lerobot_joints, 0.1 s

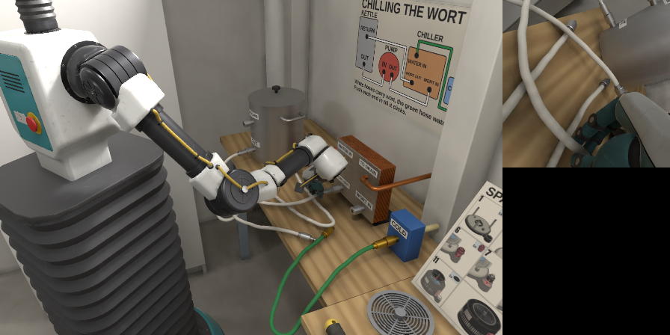R joints 14 35 78 68 -64 -84, 500 -403 51, 33 -12 -94, 45 89 5, 3, tips 17 37 125, 25 54 126, 6 56 127, -10 42 56, -22 42 51. Torso joints 405. Base. Camera -386 -807 726, 69 52 -51, 58 -82 -5
{"j1.pos": 13.6, "j2.pos": 35.1, "j3.pos": 77.8, "j4.pos": 68.3, "j5.pos": -63.7, "j6.pos": -84.3, "grip.pos": 3, "thumb_x.pos": 16.7, "thumb_y.pos": 37.1, "thumb_z.pos": 124.6, "index_x.pos": 25.1, "index_y.pos": 53.8, "index_z.pos": 126.2, "middle_x.pos": 6.2, "middle_y.pos": 56.4, "middle_z.pos": 127.3, "ring_x.pos": -10.0, "ring_y.pos": 42.5, "ring_z.pos": 55.9, "little_x.pos": -21.8, "little_y.pos": 41.6, "little_z.pos": 50.6, "t1.pos": 405.0, "forward.pos": 0.0, "left.pos": 0.0, "turn_left.pos": 0.0}

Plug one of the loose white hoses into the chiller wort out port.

{"j1.pos": 13.6, "j2.pos": 35.1, "j3.pos": 77.7, "j4.pos": 68.5, "j5.pos": -64.0, "j6.pos": -84.3, "grip.pos": 0, "thumb_x.pos": 18.7, "thumb_y.pos": 63.1, "thumb_z.pos": 112.6, "index_x.pos": 21.1, "index_y.pos": 41.8, "index_z.pos": 120.2, "middle_x.pos": 5.2, "middle_y.pos": 43.4, "middle_z.pos": 118.3, "ring_x.pos": -10.0, "ring_y.pos": 42.5, "ring_z.pos": 57.9, "little_x.pos": -21.3, "little_y.pos": 41.4, "little_z.pos": 50.9, "t1.pos": 405.0, "forward.pos": 0.1, "left.pos": -0.1, "turn_left.pos": 0.0}
